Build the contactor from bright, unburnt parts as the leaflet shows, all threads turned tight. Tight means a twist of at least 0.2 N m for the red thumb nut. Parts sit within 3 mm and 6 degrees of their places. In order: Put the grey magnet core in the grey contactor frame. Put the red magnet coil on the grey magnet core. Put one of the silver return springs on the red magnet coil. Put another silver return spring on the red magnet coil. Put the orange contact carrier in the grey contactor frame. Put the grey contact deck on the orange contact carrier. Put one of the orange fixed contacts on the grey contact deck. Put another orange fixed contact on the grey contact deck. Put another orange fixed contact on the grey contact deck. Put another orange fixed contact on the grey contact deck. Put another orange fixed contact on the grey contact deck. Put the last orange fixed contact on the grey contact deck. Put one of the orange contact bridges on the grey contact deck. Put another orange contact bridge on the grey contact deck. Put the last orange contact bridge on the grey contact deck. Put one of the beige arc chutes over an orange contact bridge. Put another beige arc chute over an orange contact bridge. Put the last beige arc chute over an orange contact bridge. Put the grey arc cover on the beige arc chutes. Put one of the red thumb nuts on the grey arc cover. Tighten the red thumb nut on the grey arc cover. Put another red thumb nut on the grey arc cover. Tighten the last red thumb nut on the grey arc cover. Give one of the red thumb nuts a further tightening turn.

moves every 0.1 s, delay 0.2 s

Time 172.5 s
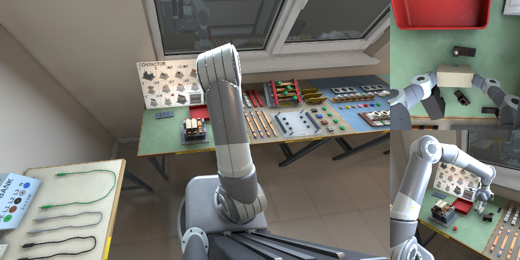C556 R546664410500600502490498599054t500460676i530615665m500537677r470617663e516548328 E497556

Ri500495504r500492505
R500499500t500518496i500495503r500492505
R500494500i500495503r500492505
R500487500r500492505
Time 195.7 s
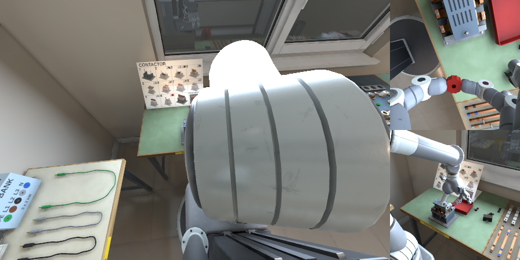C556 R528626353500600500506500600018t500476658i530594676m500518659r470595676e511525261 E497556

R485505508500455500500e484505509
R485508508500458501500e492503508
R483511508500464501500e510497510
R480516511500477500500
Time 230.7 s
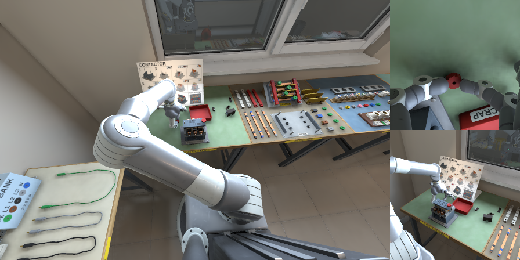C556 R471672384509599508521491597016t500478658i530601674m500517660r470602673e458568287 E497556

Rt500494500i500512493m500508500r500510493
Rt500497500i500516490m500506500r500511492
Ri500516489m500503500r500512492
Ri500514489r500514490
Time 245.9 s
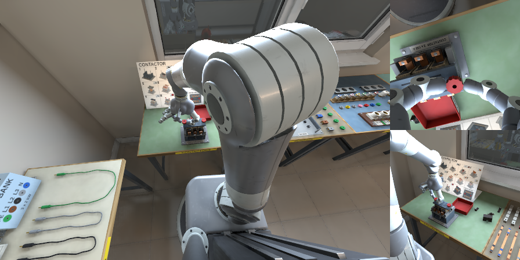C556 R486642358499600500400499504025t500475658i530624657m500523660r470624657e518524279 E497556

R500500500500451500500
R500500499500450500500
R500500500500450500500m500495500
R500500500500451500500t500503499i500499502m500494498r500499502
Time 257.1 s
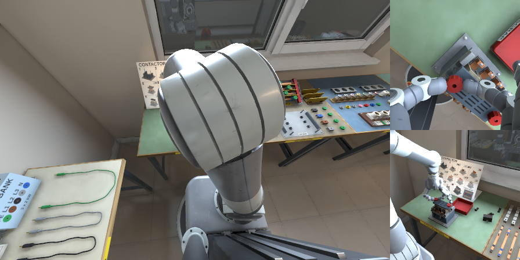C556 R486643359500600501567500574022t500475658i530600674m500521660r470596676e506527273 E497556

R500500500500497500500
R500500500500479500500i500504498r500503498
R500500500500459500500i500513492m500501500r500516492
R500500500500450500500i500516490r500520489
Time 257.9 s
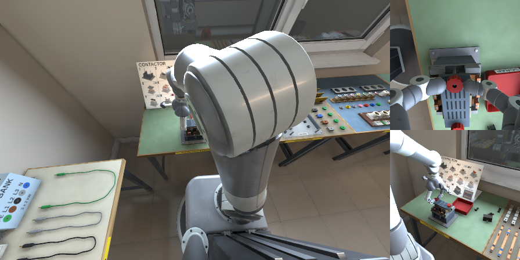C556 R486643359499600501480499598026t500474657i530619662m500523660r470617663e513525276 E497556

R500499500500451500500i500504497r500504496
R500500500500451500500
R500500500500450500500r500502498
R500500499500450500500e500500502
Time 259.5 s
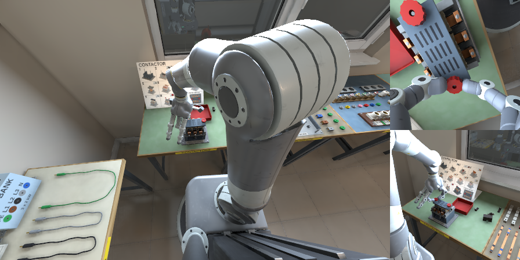C556 R486643358500600499446500416019t500477657i530623658m500519659r470623658e519524280 E497556

R500499500500549500500t500511495i500492506m500483492r500492506
R500499500500548499500t500510496i500492506m500484493r500492506
R500499500500548500500t500509496i500492505m500485493r500492505
R500499501500550500500t500508496i500492505m500487493r500492505e494501497
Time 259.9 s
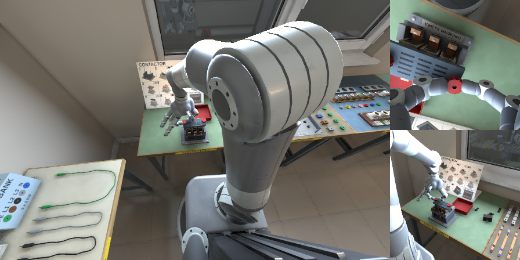C556 R486643358500600499403500475017t500478657i530613666m500519659r470613666e518524279 E497556

R500499501500550500500t500507497i500494504m500488495r500492505
R500500500500550500500i500493504m500489495r500492505
R501499500500550500500t500506498m500490496r500492505
R501500500500550500500i500497502m500491496r500492504e493501496
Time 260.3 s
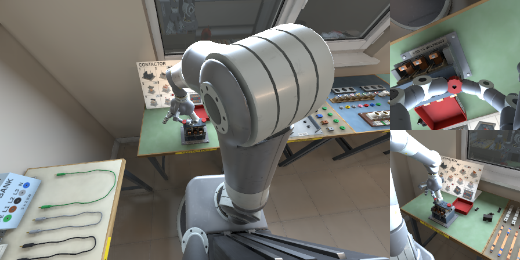C556 R486643358499600500414500550018t500478657i530605672m500519659r470604672e516524278 E497556

R501500500500550500500t500505498i500497501
R501500500500551500500m500492496
R501500500500551500500i500499500r500498501
R501500500500551500500i500497501e489502495
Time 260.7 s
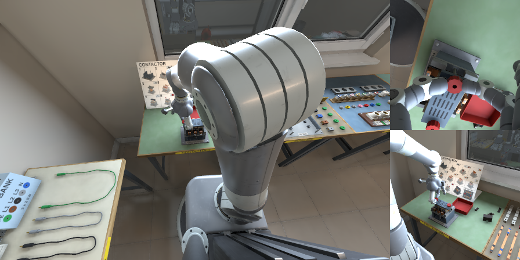C556 R486643359499600500474500597018t500478658i530599675m500519660r470596676e513525277 E497556

R501500500500552500500i500496502
R501500500500547500500t500503499i500498501m500496498
R501500500500536500500t500501500i500502499m500499500r500501500
R501500500500513500500t500499500m500501500
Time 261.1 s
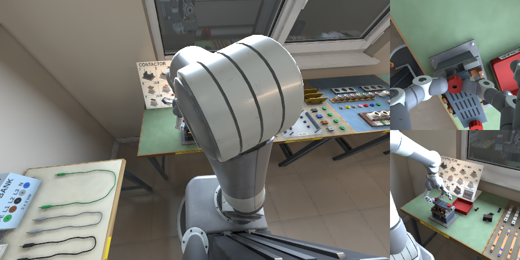C556 R486643359500600501549499587018t500478658i530596676m500519660r470595676e509526274 E497556

R501500500500479500500t500497500m500503500e505499502
R501500500500456500500
R500500500500448500500
R499500500500448501500
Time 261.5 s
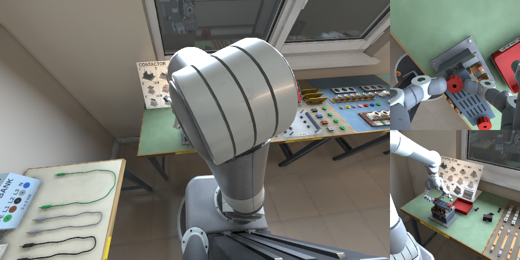C556 R486643359500600501530499595024t500475658i530599674m500522660r470596676e510526275 E497556

R499500500500449500500i500503498m500501500r500503498
R500500500500450500500i500514492r500514492
R500500500499450500500i500519488r500521487e503500503
R500500500500450500500i500518488r500520487
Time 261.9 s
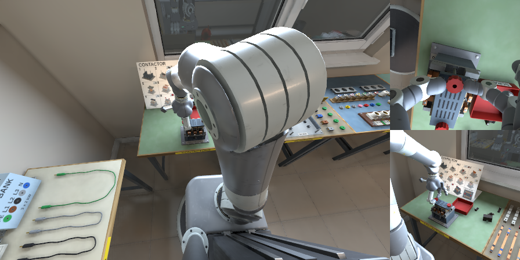C556 R486643359499600500453499588025t500474658i530603672m500523660r470600674e515525277 E497556

R499500500500451500500i500512490r500514489
R500499500500451500500i500508494r500509493
R500499500500450500500i500505496r500506495
R500500499500451500500
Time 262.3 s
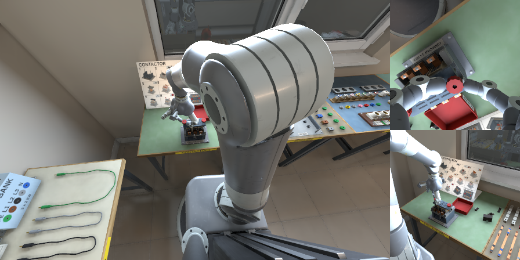C556 R486643358499600500405500530026t500474658i530622659m500523660r470621660e517524279 E497556

R500500499500451500500
R500500500500451500500r500501499e500500501
R501500500500450500500
R500500500500450500500t500503500m500497500
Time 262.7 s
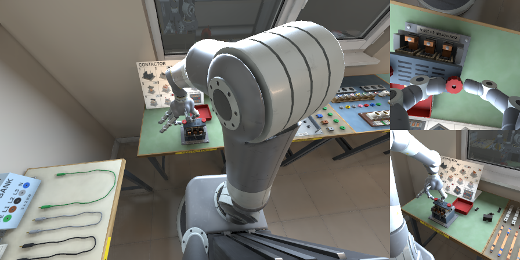C556 R486643358500600499410500456026t500474658i530625657m500523660r470623658e519524279 E497556

R501500500500451500500t500501499m500498499
R500500500500452500500t500506498i500498502m500491496r500499501
R500500500500466500500t500504500i500500499m500497500r500502498
R500500500500486500500t500505498i500499501m500492497r500500499
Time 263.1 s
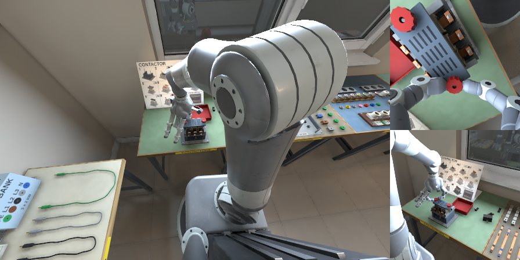C556 R486643358500600500466500406022t500476657i530624658m500521659r470623659e520524280 E497556

Rt500510495i500496503m500484492r500497503
Rt500513492i500494505m500478487r500493506
R500500500500501500500t500511494i500491507m500481490r500492506
R500499500500515500500t500511495i500492506m500482491r500492506
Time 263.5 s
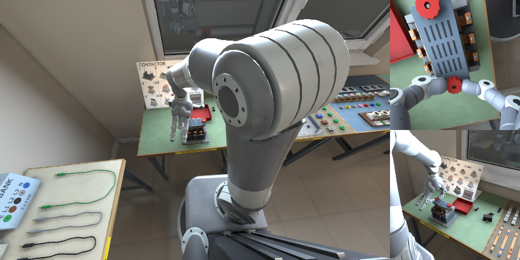C556 R486643358501600500478500402018t500478657i530619662m500518659r470619662e520524280 E497556

R500499500500535500500i500492506m500484493r500493505
R500499500500546500500t500509496i500492505m500485493r500493505e495500497
R500499500500548500500i500493505m500486494r500494504
R499500500500548500500t500508496i500496503m500487494
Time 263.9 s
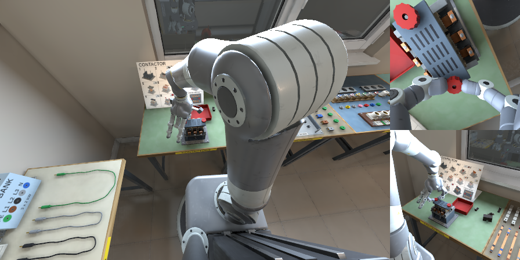C556 R486643358500600499438499421018t500478657i530610669m500519659r470610669e519524280 E497556

R500500500500548500500t500507497i500496502m500489495r500499500
R500500500500548500500t500506497i500501499m500490495r500499500
R500500501500548500500m500491496r500498501
R500500501500548499500r500495503e494501497
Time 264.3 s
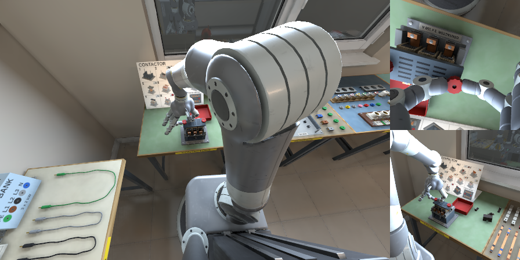C556 R486643358499600499401499484018t500478657i530602674m500519660r470606671e518524279 E497556

R500500500500549499500t500505498r500495503
R500500500500550500500
R501500501500550500500
R501500500500550500500e492501496
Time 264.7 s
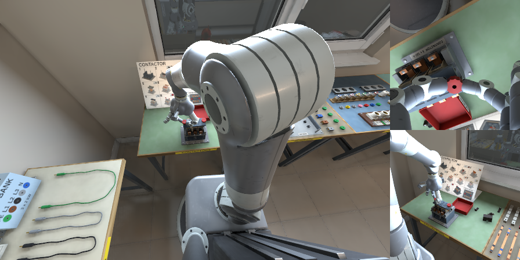C556 R486643358500600500418500557018t500477658i530602674m500519660r470601674e516524278 E497556

R501500500500551500500
R501500500500551500500
R501500500500550500500
R501500500500551500500e490502494
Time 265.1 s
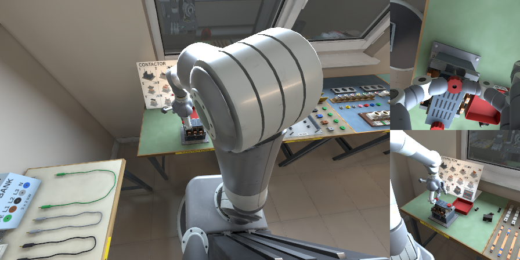C556 R486643359500600500482500598018t500477658i530602674m500519660r470600674e513525277 E497556

R501500500500551500500m500492496
R501500499500543500500t500502499i500502499m500496499
R501500499500531500500t500499500i500501500m500501500
R501500500500500500500t500498500m500502500e498500499
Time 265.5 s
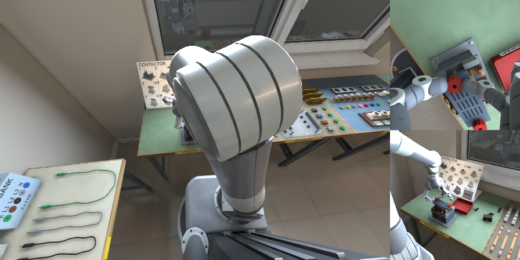C556 R486643359500600501553500585019t500477658i530602674m500519660r470600674e509526274 E497556

R500500500500466500500t500497500m500503500e508498504
R500500500500450500500i500499501
R500500500500448501500i500503498r500504497
R499500500500449501500i500504498
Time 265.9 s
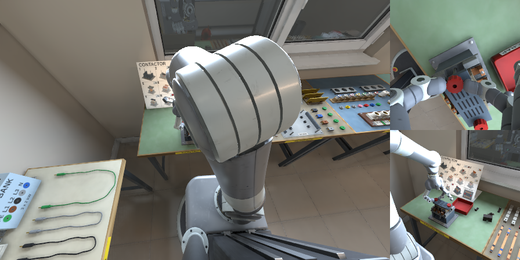C556 R486643358500600501522499598024t500474658i530603673m500522660r470600674e511525275 E497556

R500500500500450500500i500512492m500501500r500514491
R500499500500450500500t500501500i500510493r500516490
R499499500500450500500i500514490r500514490e502500502
R500500500500450500500i500510492r500509493
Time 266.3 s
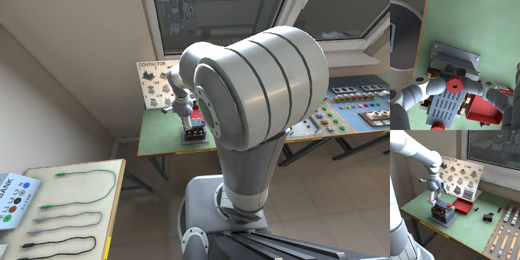C556 R486643358499600500446500584026t500474658i530611668m500523660r470612667e516525278 E497556

R500500500500450500500r500506495
R501500500500451500500i500505496r500505496
R500500500500451500500i500505496r500503497
R499500500500451500500i500505496r500502498
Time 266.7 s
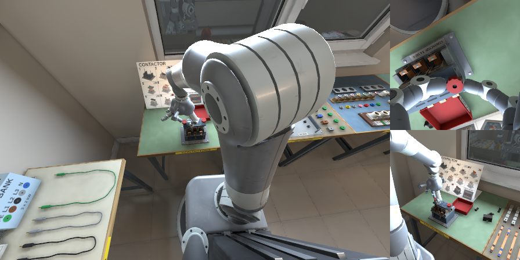C556 R486643358499600499403500523025t500475658i530618663m500523660r470622659e517524279 E497556

R500500500500450500500i500505495
R500500499500450500500
R500500499500451500500
R500500500500451500500m500495500e500500500
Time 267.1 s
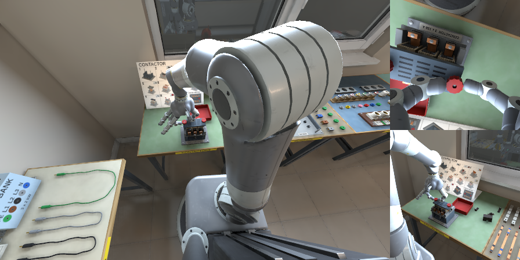C556 R486643358500600499414500448025t500475658i530623658m500523660r470624657e519524280 E497556

R500500500500451500500t500503499i500500501m500495498r500499501
R500500500500460500500t500509496i500496504m500486493r500494505
R501500500500497500500t500515493i500493506m500480488r500493506
R500499500500532500500i500493506m500480488r500492506
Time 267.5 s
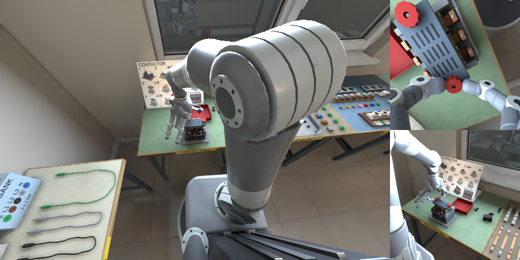C556 R486643358501600500469500405020t500476657i530624658m500520659r470623659e520524280 E497556

R500499500500547500500t500513494i500492506m500481490r500492506
R500499500500549500500i500492506m500482491r500492506
R500499500500548500500t500511495i500492506m500483492r500492505e495500497
R500499500500548500500t500510495i500492505m500484492r500492505
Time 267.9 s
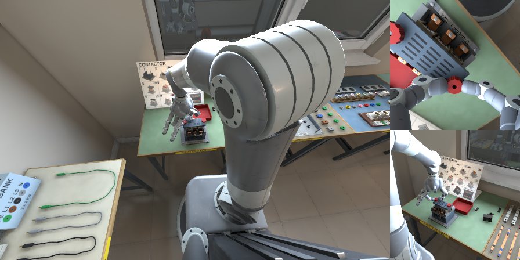C556 R486643358500600499420500440017t500478657i530614666m500519659r470613666e519524280 E497556

R500499500500548500500t500509496i500492505m500486494r500492505
R500500500500548500500t500508496i500493504m500488494r500492505
R500500500500549500500t500507497i500493504m500489495r500492505
R500500500500549500500i500494503r500494503e494501497
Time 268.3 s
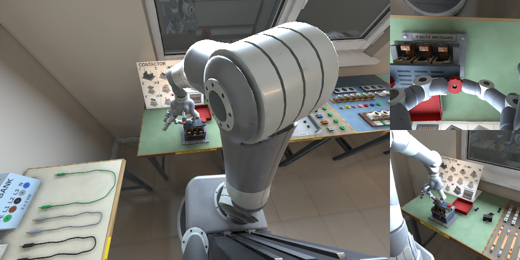C556 R486643358499600499401500511018t500478657i530605672m500519659r470604672e517524279 E497556

R500500501500550500500t500506497i500495502m500490495
R500500500500550500500i500496502m500490496
R501500500500550500500i500496502r500497501
R501500500500550500500i500496502
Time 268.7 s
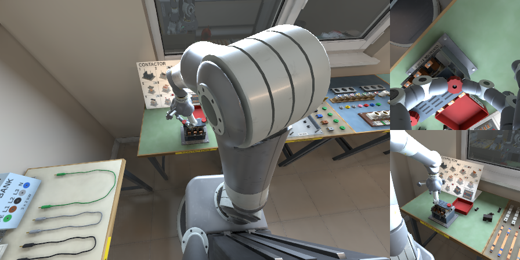C556 R486643358499600500436499577018t500478657i530598675m500519659r470597675e515525278 E497556

R501500500500550499500i500497501e490502495
R501500500500550500500
R501500500500551500500
R501500500500548500500t500504498m500493497e487503495
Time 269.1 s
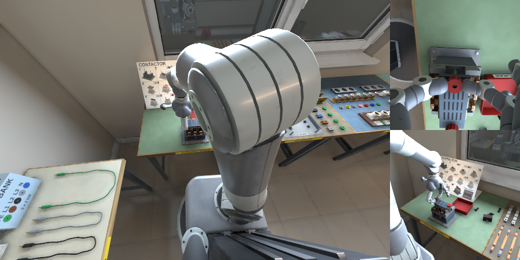C556 R486643359500600501509499600018t500478657i530594677m500519660r470595676e512525276 E497556

R501500500500539500500t500501499m500498499
R501499500500528500500t500499500m500501500
R501500500499514500500t500498500m500502500
Rt500498500m500503500
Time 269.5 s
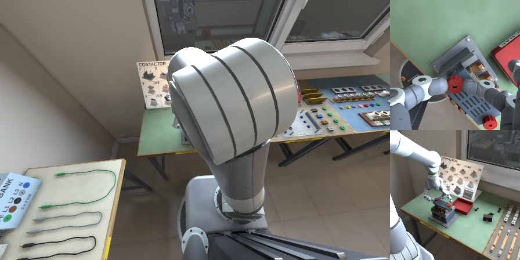C556 R486643359500600501564499577020t500477658i530594676m500520660r470595676e508526274 E497556

Rm500502500
hold
R500500500501494500500t500499500
R500500500500475500500
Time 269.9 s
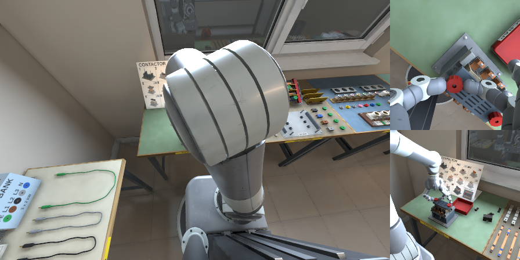C556 R486643359500600500567500575024t500475658i530594676m500522660r470595676e507526274 E497556

R500499500500456500500
R500500500500448500500i500513494r500512494
R500500499500448500500i500514493r500513493e509498504
R500500500500450500500i500515491m500501500r500515491
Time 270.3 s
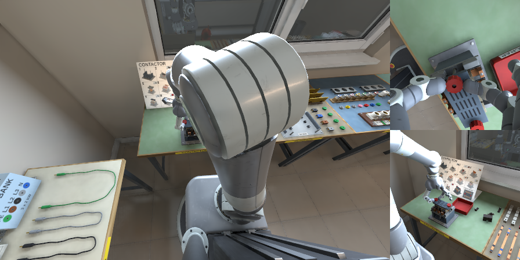C556 R486643359500600501515499599025t500474658i530597675m500522660r470597675e512525276 E497556

R499500500500451500500i500513491r500515490
R500499500500451500500i500514490r500513491
R500499500499451500500i500512491r500511492
R500500500499451500500i500508493r500507494
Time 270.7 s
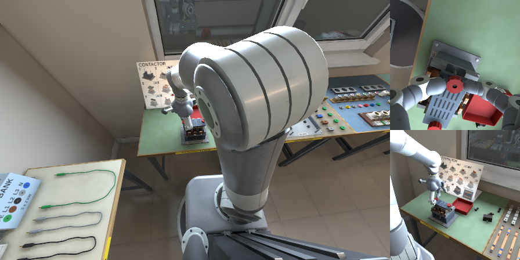C556 R486643358500600500442499581026t500474657i530616664m500523660r470616664e516525278 E497556

R499500500500452500500i500505496r500505496
R500500500500452500500r500503497e502500501
R500500500500451500500
R500500500500451500500
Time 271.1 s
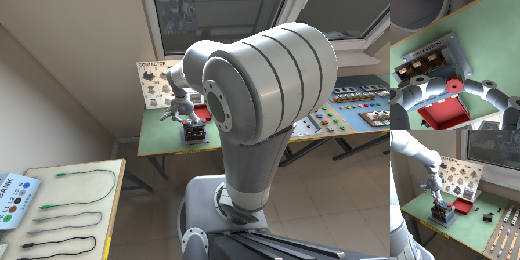C556 R486643358500600500402500519026t500474658i530625657m500523660r470624658e517524279 E497556

R501500499500452500500
R500500499500452500500
R500500500500451500500r500501500
R500500500500451500500
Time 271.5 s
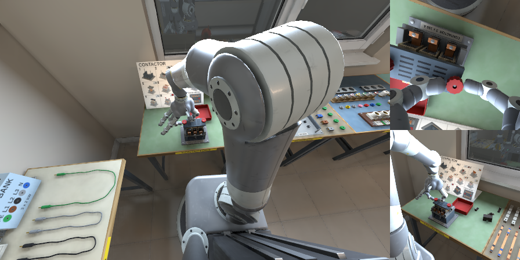C556 R486643358500600500416500446026t500474658i530625657m500523660r470624657e519524280 E497556

R501500500500455500500t500504500m500496500
R500500500500473500500t500505500m500495500
R500500500499491500500m500495500
Rt500502499m500496498e496500499
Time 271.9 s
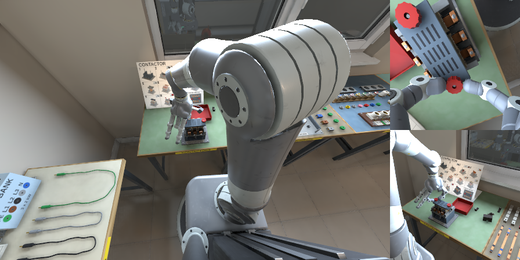C556 R486643358501600500462500407022t500476658i530625657m500521660r470625657e521524280 E497556

Rt500508495i500497503m500486492r500496503
Rt500513492i500493506m500477486r500493506
Rt500516491i500491508m500475484r500493506
R499499500t500516492i500492506m500475485r500492506
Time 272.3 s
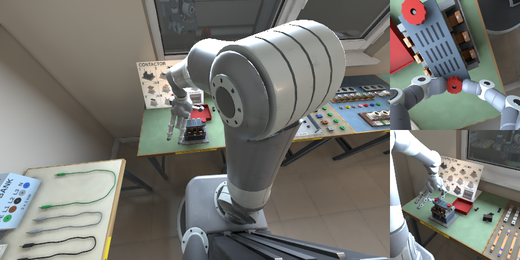C556 R486643358501600499463499407019t500477657i530622660m500519659r470621660e520524280 E497556

Ri500492506r500492506
Rt500516492i500493505r500492506
Rr500492505
R499499500501503500500r500492505
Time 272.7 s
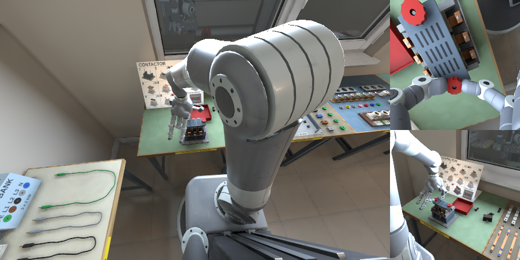C556 R486643358501600499463499407018t500478657i530609670m500519659r470612667e520524280 E497556

R499499500501518500500i500501499r500492505
R499499500500535500500r500492505
R499499500500542500500
R499499501500543500500
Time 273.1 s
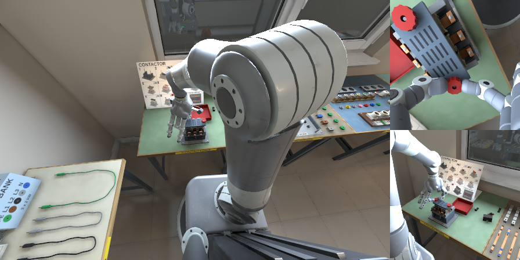C556 R486643358500600500439500421018t500478657i530604673m500519659r470603673e520524280 E497556

R499499501500543500500
R500499501500543500500e495501497
R500499500500542500500
R500499500500542500500
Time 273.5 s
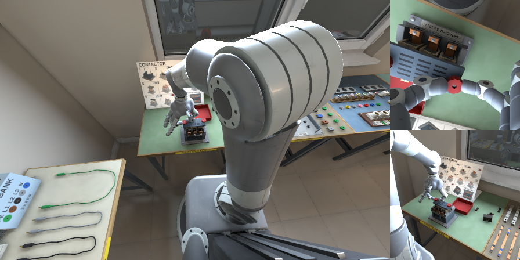C556 R486643358500600499403500476017t500478657i530603673m500518659r470599675e518524279 E497556

R500499500500543500500
R500499500500543500500
R501499500500543500500
R501499500500543500500e494500497
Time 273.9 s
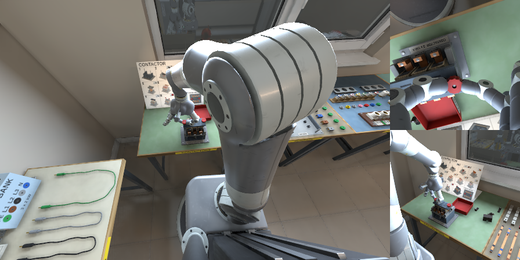C556 R486643358499600500408500540016t500478657i530603674m500518659r470599675e517524279 E497556

R501499500500543500500
R500499500500543500500
R501499500500543500500
R500499500500543500500
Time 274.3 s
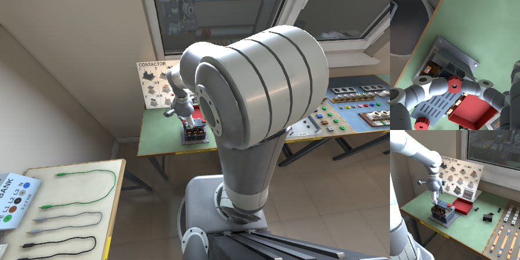C556 R486643359499600500452500588016t500478657i530603674m500518659r470599675e515525278 E497556

R500499500500543500500e492502496
R500500500500496500500
hold
Rt500515491m500476487r500500499
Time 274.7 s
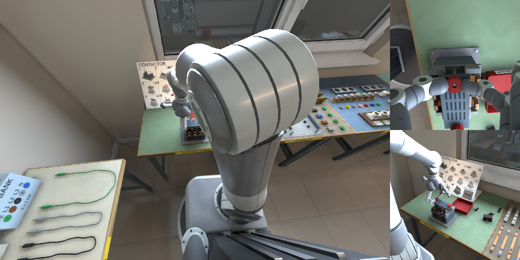C556 R486643359499600501486499599016t500478657i530603674m500518659r470599675e514525277 E497556

hold
Rr500499500
R500500500500500500500r500496501
R500499500500505500500
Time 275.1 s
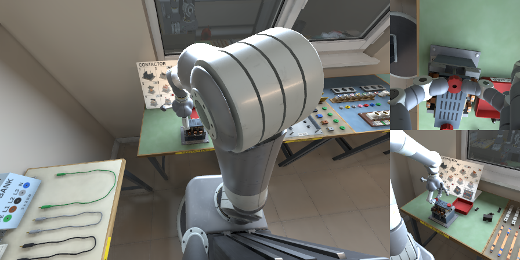C556 R486643359499600500480499598016t500478657i530603674m500518659r470599675e514525277 E497556

R500499500499512500500
R500499499499515499500
R500499499500515499500
R500499500500515500500
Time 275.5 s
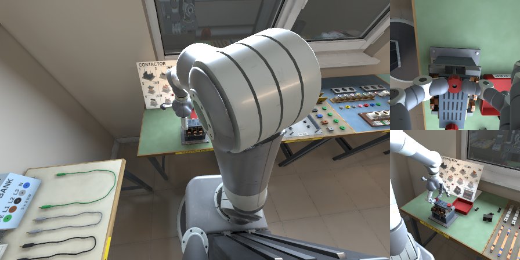C556 R486643358500600500495500600016t500478657i530603674m500518659r470594676e513525277 E497556

R500499500499514500500
R500499500500510500500
hold
hold
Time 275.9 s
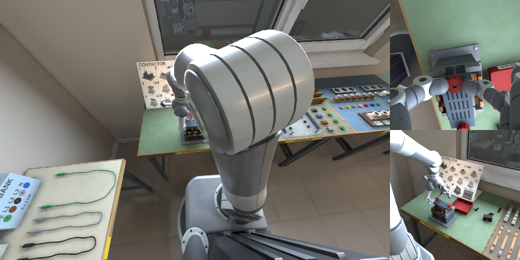C556 R486643358500600500513500599017t500478657i530603674m500518659r470594676e512525276 E497556

Rt500513492m500479489
R500498500t500506497i500502499m500491496
Rt500499500i500501500m500499500
R500497500t500498500m500501500
R500491500t500497500m500502500
